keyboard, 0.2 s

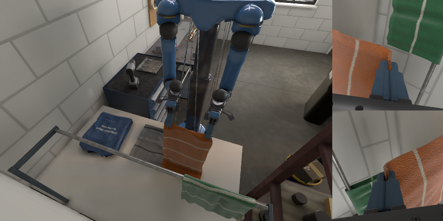R 0 693 532, -20 50 -85, 16 87 47, 5. L 197 693 457, -33 50 -80, -18 -87 -47, 5. Base. Camera 1902, -1 74 68, 100 2 0

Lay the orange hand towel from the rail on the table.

R> d7 f17 w17 i3 l1 x5 L> d6 f16 w17 i2 l1 x1
